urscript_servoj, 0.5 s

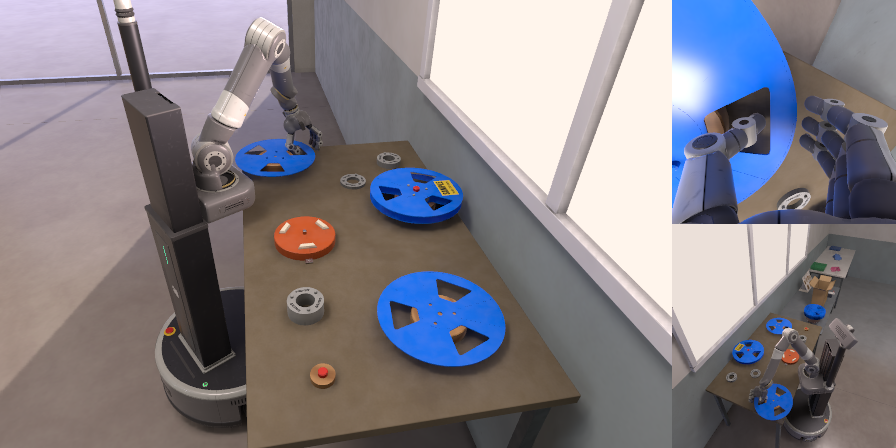R joints 18 29 49 121 -72 44 71, 555 171 44, 32 -5 -95, 94 -15 32, 49, tips 0 -37 175, 30 35 178, 0 35 178, -30 35 178. Torso joints 708. Base. Camera -477 -1289 937, 51 62 -59, 78 -63 1
servoj([0.3080, 0.5125, 0.8589, 2.1153, -1.2500, 0.7632, 1.2479])
rq_move(173)
set_thumb([0.000, -0.037, 0.175])
set_index([0.030, 0.035, 0.178])
set_middle([0.000, 0.035, 0.178])
set_ring([-0.030, 0.035, 0.178])
set_torso([0.708])
set_base([0.000, 0.000, 0.0000])

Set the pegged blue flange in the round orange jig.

servoj([0.3070, 0.5111, 0.8582, 2.1170, -1.2514, 0.7620, 1.2505])
rq_move(208)
set_thumb([0.000, -0.029, 0.175])
set_index([0.030, 0.026, 0.178])
set_middle([0.000, 0.026, 0.178])
set_ring([-0.030, 0.026, 0.178])
set_base([0.000, 0.000, 0.0004])
